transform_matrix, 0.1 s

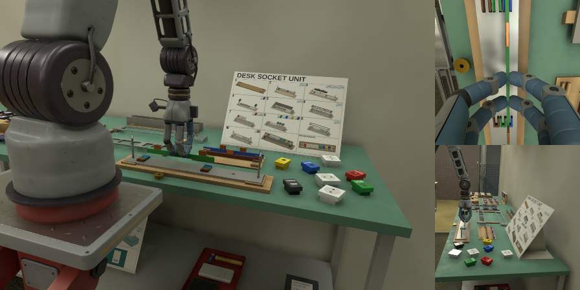R 636 -49 57, 0 -1 -100, 100 0 0, 0, tips 18 -6 146, 18 8 146, -18 7 146, -18 -7 146. Base. Camera -65 -368 322, 91 27 -30, 30 -95 4
matrix: -0.004 1.000 -0.003 0.636 1.000 0.004 -0.006 -0.049 -0.006 -0.003 -1.000 0.057; gripper: 0.000; thumb: 0.018 -0.006 0.146; index: 0.018 0.008 0.146; middle: -0.018 0.007 0.146; ring: -0.018 -0.007 0.146
base: 0.000 0.000 0.000

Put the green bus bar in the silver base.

matrix: -0.004 1.000 -0.006 0.626 1.000 0.004 -0.001 -0.038 -0.001 -0.006 -1.000 0.053; thumb: 0.018 0.011 0.137; index: 0.018 -0.017 0.132; middle: -0.018 -0.017 0.131; ring: -0.018 0.017 0.132
